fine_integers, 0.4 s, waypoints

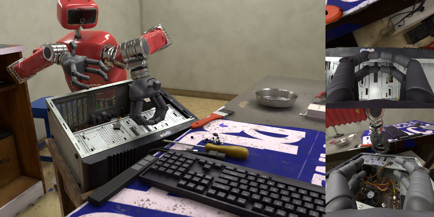R 584 411 867, 22 93 -31, 96 -27 -13, 70, tips 18 -43 146, 18 43 147, -18 43 147, -18 -43 147. L 652 659 750, 10 25 -96, 85 -53 -5, 0, tips 18 7 130, 18 -6 130, -18 -8 131, -18 8 131. Camera 1417 1043 1104, -86 -39 -33, -41 91 -2
58438,41084,86667,-16918,-11640,-11005,7011,1842,-4336,14637,1842,4276,14665,-1842,4276,14665,-1842,-4275,14665,65187,65911,74987,-25816,-14260,-3221,0,1831,714,12986,1842,-631,12958,-1842,-778,13061,-1842,818,13104

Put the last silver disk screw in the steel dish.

58416,41078,86683,-16918,-11640,-11007,7056,1842,-4398,14693,1842,4287,14699,-1842,4287,14699,-1842,-4286,14699,60085,70469,83872,-24151,-14785,-4868,0,1831,600,12943,1842,-535,12940,-1842,-503,12914,-1842,456,12928
